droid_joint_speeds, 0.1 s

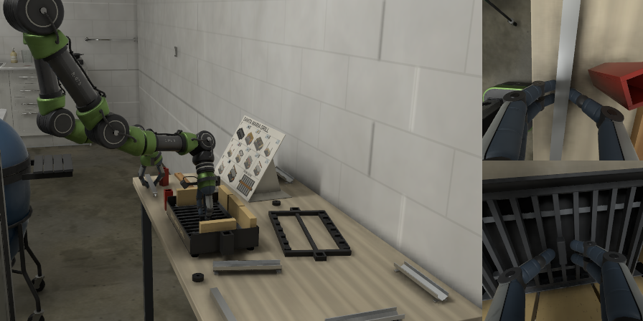R joints -21 24 58 -32 -93 -67, 570 -80 69, 2 10 -99, -1 99 10, 23, tips 0 -20 145, 12 20 146, -12 20 146. L joints 30 0 80 19 -42 136, 471 442 23, 0 17 -98, 100 -2 0, 13, tips 0 15 144, 12 -16 146, -12 -16 146. Torso joints 794. Base. Camera 134 -1739 728, 31 91 -26, 95 -31 2

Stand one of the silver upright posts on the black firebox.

[0.04, -0.11, 0.55, 0.03, -0.36, -0.08, 0.75, 0.000, -0.059, 0.000, 0.000, 0.049, 0.000, 0.000, 0.049, 0.000, -0.06, -0.04, 0.45, -0.24, -0.58, -0.01, 1.00, 0.000, 0.000, 0.000, 0.000, 0.000, 0.000, 0.000, 0.000, 0.000, 0.000, 0.000, 0.000, 0.00]
